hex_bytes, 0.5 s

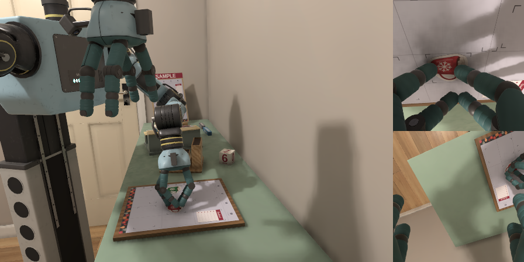R -112 44 371, 0 100 0, 24 0 97, 112, tips 19 -66 131, 19 66 131, -19 66 131, -19 -66 131. L -57 331 554, 10 93 -36, 99 -6 12, 17, tips 18 3 129, 19 -30 131, -19 -7 131, -19 7 131. Base. Camera 367, -1 26 97, 100 3 0

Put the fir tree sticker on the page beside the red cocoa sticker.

7FF7FF8018008008000008008008008008008008008008008008008007828206BE76281083DD93800800800800800800800800800800800800800800800
